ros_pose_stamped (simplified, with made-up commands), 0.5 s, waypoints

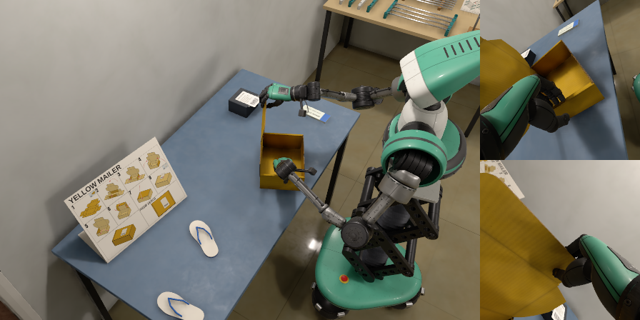R 604 -41 308, 55 -10 -83, 82 25 51, 0, tips 15 38 124, 20 50 124, 4 52 124, -13 54 122, -28 61 110. L 443 126 103, 3 -8 -100, -29 95 -8, 26, tips 15 -27 124, 21 -67 125, 4 -68 125, -13 -68 122, -28 -70 109. Base. Camera 207 1252 1462, 24 -62 -74, -93 -37 0
right_pose: {position: {x: 0.6044, y: -0.0409, z: 0.3080}, orientation: {x: 0.596, y: 0.749, z: 0.136, w: 0.256}}
right_gripper: {position: 0.0000}
right_thumb: {thumb_x: 0.0147, thumb_y: 0.0378, thumb_z: 0.1239}
right_index: {index_x: 0.0204, index_y: 0.0503, index_z: 0.1239}
right_middle: {middle_x: 0.0044, middle_y: 0.0523, middle_z: 0.1245}
right_ring: {ring_x: -0.0130, ring_y: 0.0544, ring_z: 0.1224}
right_little: {little_x: -0.0278, little_y: 0.0607, little_z: 0.1096}
left_pose: {position: {x: 0.4428, y: 0.1261, z: 0.1031}, orientation: {x: -0.149, y: 0.988, z: -0.041, w: 0.010}}
left_gripper: {position: 0.0259}
left_thumb: {thumb_x: 0.0148, thumb_y: -0.0266, thumb_z: 0.1243}
left_index: {index_x: 0.0211, index_y: -0.0673, index_z: 0.1249}
left_middle: {middle_x: 0.0043, middle_y: -0.0677, middle_z: 0.1252}
left_ring: {ring_x: -0.0126, ring_y: -0.0678, ring_z: 0.1218}
left_little: {little_x: -0.0278, little_y: -0.0703, little_z: 0.1090}
base: {forward: 0.0000, left: 0.0000, turn_left: 0.000}

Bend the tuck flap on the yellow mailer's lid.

right_pose: {position: {x: 0.5948, y: -0.0445, z: 0.3042}, orientation: {x: 0.580, y: 0.689, z: 0.268, w: 0.342}}
right_gripper: {position: 0.0002}
right_thumb: {thumb_x: 0.0190, thumb_y: 0.0670, thumb_z: 0.1099}
right_index: {index_x: 0.0197, index_y: 0.0386, index_z: 0.1181}
right_middle: {middle_x: 0.0047, middle_y: 0.0450, middle_z: 0.1207}
right_ring: {ring_x: -0.0118, ring_y: 0.0476, ring_z: 0.1194}
right_little: {little_x: -0.0269, little_y: 0.0569, little_z: 0.1086}
left_pose: {position: {x: 0.4424, y: 0.1270, z: 0.0944}, orientation: {x: -0.149, y: 0.988, z: -0.033, w: 0.004}}
left_gripper: {position: 0.0302}
left_thumb: {thumb_x: 0.0149, thumb_y: -0.0261, thumb_z: 0.1247}
left_index: {index_x: 0.0212, index_y: -0.0676, index_z: 0.1254}
left_middle: {middle_x: 0.0038, middle_y: -0.0760, middle_z: 0.1288}
left_ring: {ring_x: -0.0126, ring_y: -0.0677, ring_z: 0.1218}
left_little: {little_x: -0.0279, little_y: -0.0705, little_z: 0.1090}
base: {forward: 0.0000, left: 0.0001, turn_left: 0.000}
